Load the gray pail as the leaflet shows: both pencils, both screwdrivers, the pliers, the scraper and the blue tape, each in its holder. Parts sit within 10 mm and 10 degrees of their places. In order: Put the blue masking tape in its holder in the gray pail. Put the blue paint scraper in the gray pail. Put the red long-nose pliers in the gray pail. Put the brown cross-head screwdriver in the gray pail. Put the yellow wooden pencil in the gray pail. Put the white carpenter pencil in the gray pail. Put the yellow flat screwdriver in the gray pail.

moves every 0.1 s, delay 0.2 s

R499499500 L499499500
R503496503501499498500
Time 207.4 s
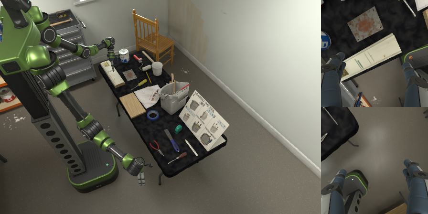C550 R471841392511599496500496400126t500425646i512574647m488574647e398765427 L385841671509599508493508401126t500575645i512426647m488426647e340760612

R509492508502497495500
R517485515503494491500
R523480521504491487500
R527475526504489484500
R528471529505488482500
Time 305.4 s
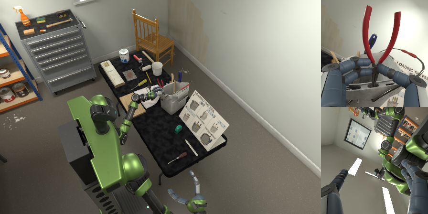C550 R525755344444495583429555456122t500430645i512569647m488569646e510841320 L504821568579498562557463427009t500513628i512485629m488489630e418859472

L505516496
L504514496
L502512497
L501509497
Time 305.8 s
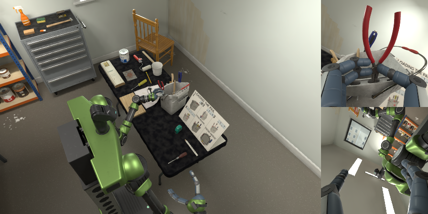C550 R525755344444495583429555456122t500430645i512569647m488569646e510841320 L506826566579498562557463427009t500513628i512485629m488489630e418859469

L501508497i500510495m500517487
L501505498
hold
hold
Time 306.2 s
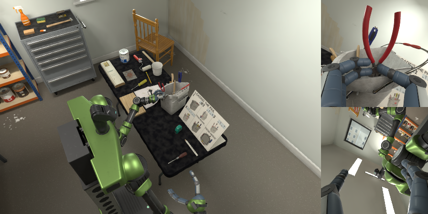C550 R525755344444495583429555456122t500430645i512569647m488569646e510841320 L507829565579498562557463427009t500514628i512485629m488489630e418859468

hold
Lt500490494i500507496m500514491
Lt500496498i500503499m500505497
Lt500501500i500499500m500499500
Lt500502500i500498500m500498500
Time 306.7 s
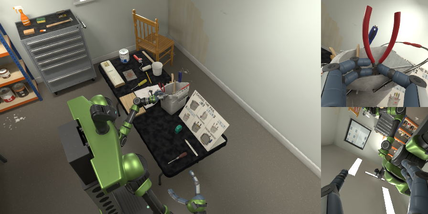C550 R526755344444495583429555456122t500430645i512569647m488569646e510841320 L507830565579498562557463427009t500514628i512485629m488489630e418859468

Lt500504500i500497500m500496500
Lt500505500i500496500m500495500
Lt500514501i500486501m500485500
Lt500525507i500475511m500478506
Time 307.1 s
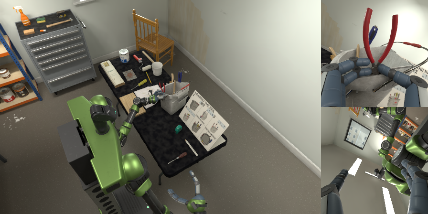C550 R525755344444495583429555456122t500430645i512569647m488569646e510841320 L507830565579498562557463427015t500517628i512482629m488486630e418859468

Lt500524508i500472513m500480508
Lt500518508i500477511
Lt500504504i500496503
Lt500497502i500508497
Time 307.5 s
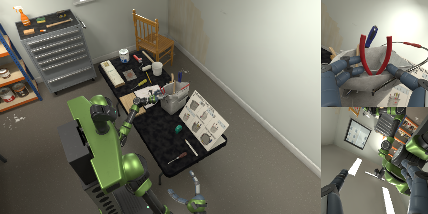C550 R525755344444495583429555456122t500430645i512569647m488569646e510841320 L507830565579498562557463427062t500540635i512456641m488465637e418859468

Lt500495500i500511496
Li500508497
L499499500500499500500
L499499500500498500500
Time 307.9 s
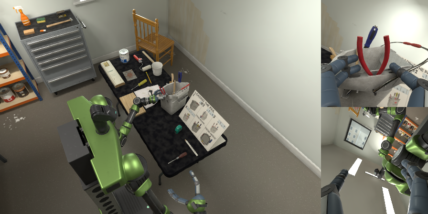C550 R526755344444495583429555456122t500430645i512569647m488569646e510841320 L507830565579498562557463427061t500540638i512460639m488463638e418859468

L499498500499497500500
L499498500499496500500
L499498500499496500500
L499498500499496500500
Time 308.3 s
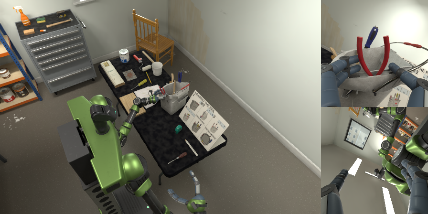C550 R526755344444495583429555456122t500430645i512569647m488569646e510841320 L507829565577498564559462428060t500540637i512462639m488463638e417859467

L499497500499497500500
L499497500499497500500
L499498500499497500500
L497498500
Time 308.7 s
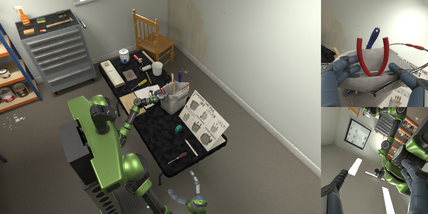C550 R526755344444495583429555456122t500430645i512569647m488569646e510841320 L507829565574499567562462431060t500540637i512462639m488463638e417860466

L496497499
L495496498
L494495498i500500499
L494494499
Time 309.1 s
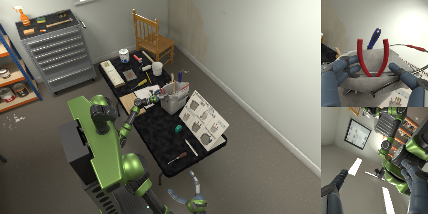C550 R526755344444495583429555456122t500430645i512569647m488569646e510841320 L506828565573500569563461433060t500540637i512462639m488463638e417860465

L495492501
L495490502
L495489502
L495490502i500501500
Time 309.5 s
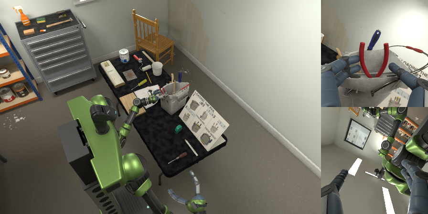C550 R525755344444495583429555456122t500430645i512569647m488569646e510841320 L505826565573500569563461433060t500540637i512462638m488463638e417860465

L496492502
hold
hold
hold
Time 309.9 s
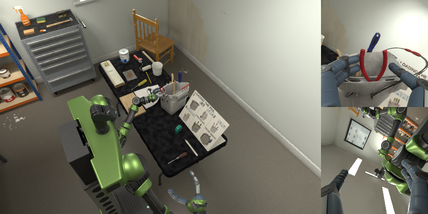C550 R525755344444495583429555456122t500430645i512569647m488569646e510841320 L504823565573500569563461433060t500540637i512462638m488463638e417860466

L499499499t500503505i500496506m500496505
L500499499
L501498498
L502498497t500501502m500499502
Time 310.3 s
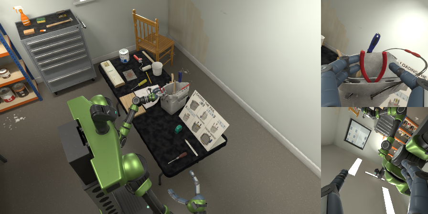C550 R525755344444495583429555456122t500430645i512569647m488569646e510841320 L504823565573500569563461433066t500542641i512459642m488459642e417860466

L502497496
hold
L501498498
L500500499
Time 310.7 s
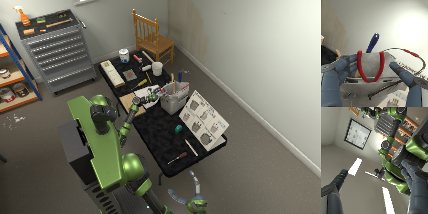C550 R526755344444495583429555456122t500430645i512569647m488569646e510841320 L505822564573500569563461433068t500543643i512458644m488457644e417860466

L498501502
L495502504m500502500
hold
Lm500501500
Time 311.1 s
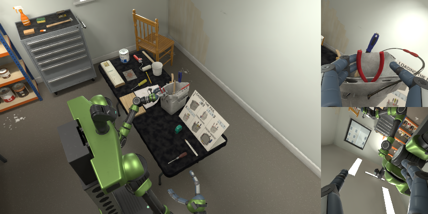C550 R526755344444495583429555456122t500430645i512569647m488569646e510841320 L505822565573500569563461433068t500543643i512458644m488458644e417860466

hold
hold
L493500497
L487500493
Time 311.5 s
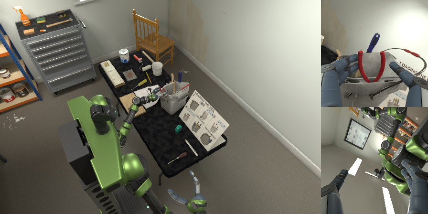C550 R525755344444495583429555456122t500430645i512569647m488569646e510841320 L504823565573500569563461433068t500543643i512458644m488458644e417860466

L480498486
L476494481
L475488478
L475482478
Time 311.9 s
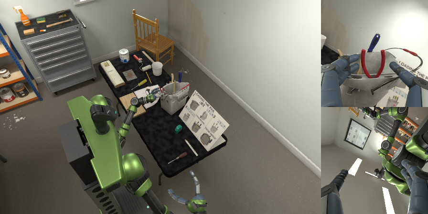C550 R525755344444495583429555456122t500430645i512569647m488569646e510841320 L499822561573500569563461433068t500543643i512458644m488458644e414860461

L479482481
L483485486
L489491492
hold
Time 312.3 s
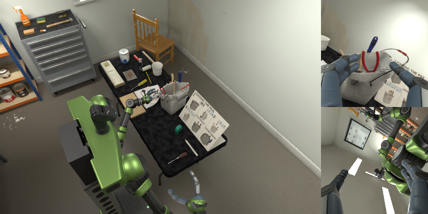C550 R525755344444495583429555456122t500430645i512569647m488569646e510841320 L492816554573500569563461433068t500543643i512458644m488458644e412861455

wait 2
Lm500499500
Lt500505502i500496502m500495502
Lt500515504i500486504m500486504
Lt500525503i500475503m500475503
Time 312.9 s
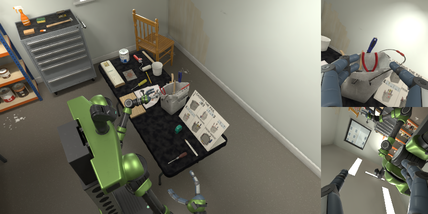C550 R526755344444495583429555456122t500430645i512569647m488569646e510841320 L491815553573500569563461433068t500543643i512458644m488458644e411861455

Lt500523502i500475501m500475501
Lt500518499i500485500m500485500
Li500491499m500491499
Li500496499m500496499
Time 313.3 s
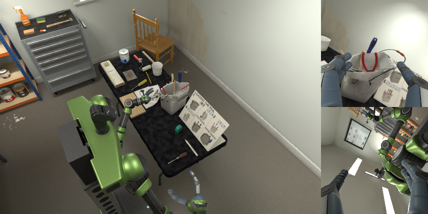C550 R526755344444495583429555456122t500430645i512569647m488569646e510841320 L491815553573500569563461433119t500568647i512432648m488432648e411861455

hold
L499501500499500500500t500496500i500503500m500503500
L497510496496500502500t500488500i500512500m500512500
L496521491493499504500
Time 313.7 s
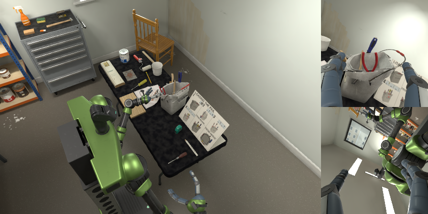C550 R526755344444495583429555456122t500430645i512569647m488569646e510841320 L491815553573500569563461433126t500574646i512427647m488427647e411861455

L494534485489499508500t500489499i500510499m500510499
L494542479487499511500t500489499i500510499m500510499
L497542474486500514500t500489500i500511500m500511500
L503537471487502517500t500488500i500512500m500512500
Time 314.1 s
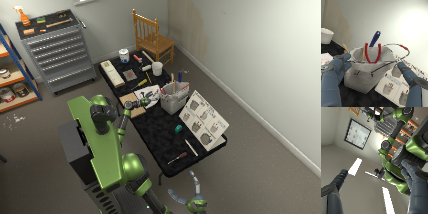C550 R525755344444495583429555456122t500430645i512569647m488569646e510841320 L489825549571513569567459438100t500559645i512442647m488442647e409861448

L512522471489506519500t500487500i500512500m500512500
L521508471491509520500t500488500i500512500m500512500
L529491471494511519500t500488500i500512500m500512500
L535482468496513519500t500488500i500512500m500512500
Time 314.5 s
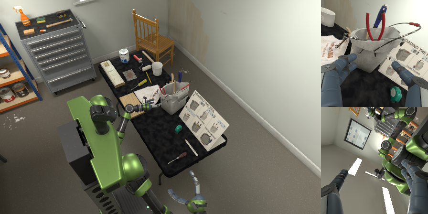C550 R526755344444495583429555456122t500430645i512569647m488569646e510841320 L493836539569537562572466440071t500544645i512456647m488456647e408860447

L539478464496514518500t500489500i500512500m500512500
L539481458495515518500t500492498i500506499m500506499
L537489454492514517500t500498500i500502500m500502500
L533498451490513517500t500493499i500505499m500505499
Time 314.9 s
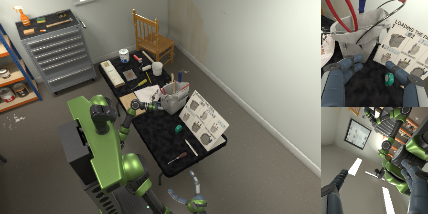C550 R526755344444495583429555456122t500430645i512569647m488569646e510841320 L506830527568555549568478430046t500532645i512468646m488468647e417860461

L530508449489512518500t500485497i500512498m500512498
L527515448489511518500t500498500i500502500m500502500
L526521448488510518500t500505501
L524525448488509518500
